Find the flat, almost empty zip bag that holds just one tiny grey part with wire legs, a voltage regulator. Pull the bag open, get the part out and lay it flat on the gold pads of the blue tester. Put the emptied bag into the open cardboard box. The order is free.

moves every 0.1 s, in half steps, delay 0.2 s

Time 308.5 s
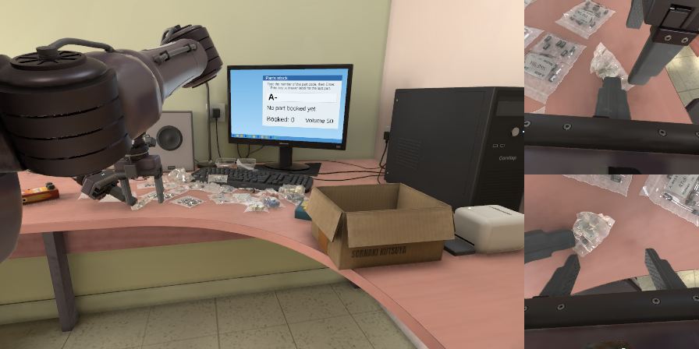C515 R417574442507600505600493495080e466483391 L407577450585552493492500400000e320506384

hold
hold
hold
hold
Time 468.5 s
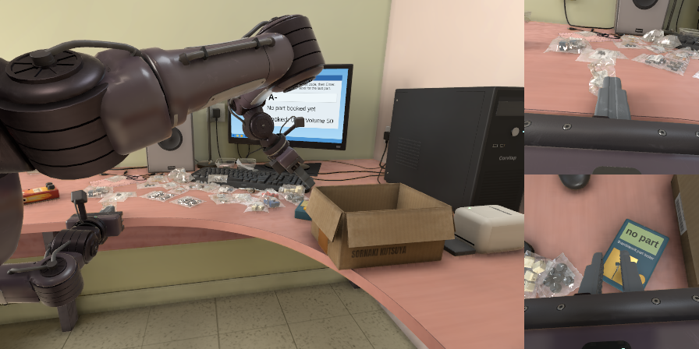C515 R532559442567573515521501402020e507484366 L396577437484503599599499516000e338573343

R408466510502464496500e497476492
R410470510502464496500e497480494
R412478510500464496500e494482497
R413482508500466496500
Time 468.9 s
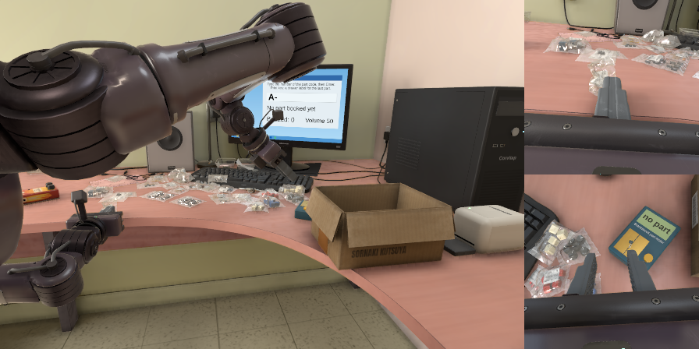C515 R514553444564570532544501410051e507480364 L396577437484503599599499516000e338573343

R415486507500466498500
R417494505498464500500
R421500505496464502500
R421502505496464502500
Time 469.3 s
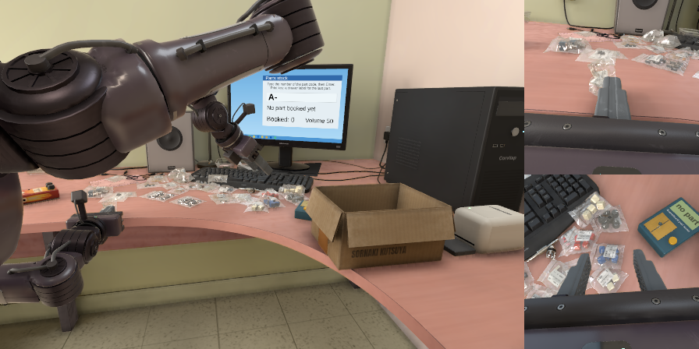C515 R493550446552570549569499428052e506478364 L396577437484503599599499516000e338573343

R419504503496464502500
R419504503498464502500e496494502
R419504503498464500500
R419504503498464500500
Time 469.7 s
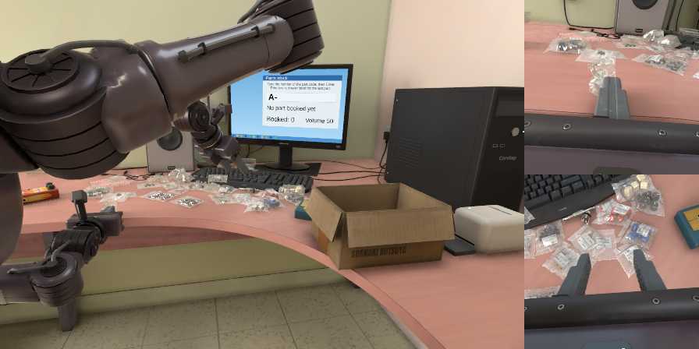C515 R477551447538571559585498447052e506477364 L396577437484503599599499516000e338573343

R419504503496464502500
R419504501496464502500e501516508
R417504501498466502500e499518512
R417504501498466502500e495508511
